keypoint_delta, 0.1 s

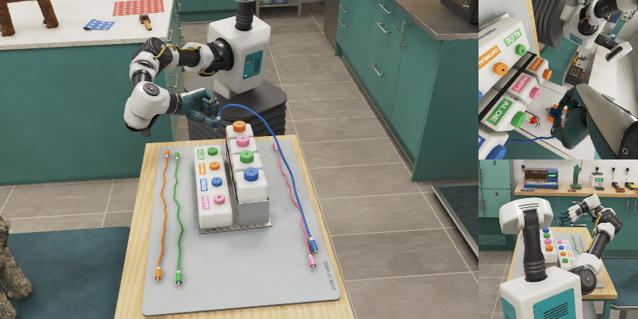R -66 643 1126, 88 44 -18, 16 8 98, 1, tips 17 34 106, 19 56 109, 7 45 63, -10 43 56, -22 41 51. Base. Camera 1741, -2 57 82, 100 3 0

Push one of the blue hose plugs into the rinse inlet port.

R484537498505477488506476478t503524485i507472475m500500500r500499500l501499501
